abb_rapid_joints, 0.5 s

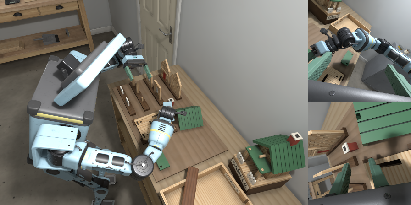R joints 94 14 -76 84 -101 50 62, 555 116 956, 19 71 -68, 12 -70 -70, 37. L joints 79 50 -17 136 -82 71 32, 390 129 1216, 34 -85 -41, -79 -50 37, 110. Torso joints 436. Base. Camera 397 -718 1923, 5 68 -73, 100 -7 0
T_ROB_R: MoveAbsJ [94.3,13.6,-76.1,83.9,-101.3,50.1,62.1], vmax, fine, tool0;
T_ROB_R: g_MoveTo 37.4;
T_ROB_L: MoveAbsJ [79.2,50.0,-16.8,135.6,-82.3,71.2,32.2], vmax, fine, tool0;
T_ROB_L: g_MoveTo 110.0;
Set_torso [436.1];
Set_base [0.0,0.0,0.0];

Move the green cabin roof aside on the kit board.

T_ROB_R: MoveAbsJ [92.9,11.2,-75.0,74.7,-97.1,49.3,52.7], vmax, fine, tool0;
T_ROB_R: g_MoveTo 37.5;
T_ROB_L: MoveAbsJ [79.2,49.9,-16.9,135.6,-82.4,71.2,32.3], vmax, fine, tool0;
Set_base [-0.1,0.1,0.0];
